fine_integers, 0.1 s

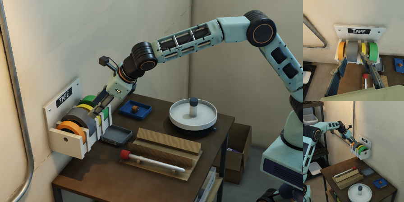R 571 474 295, 59 21 -78, 51 -84 16, 53. Base. Camera -394 1351 1176, 53 -64 -56, -77 -63 -1
57078,47432,29462,-28031,-8746,-10371,5259,0,0,0

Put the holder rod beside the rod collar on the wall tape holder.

56390,46684,28630,-27767,-11217,-9918,5259,-12,17,0
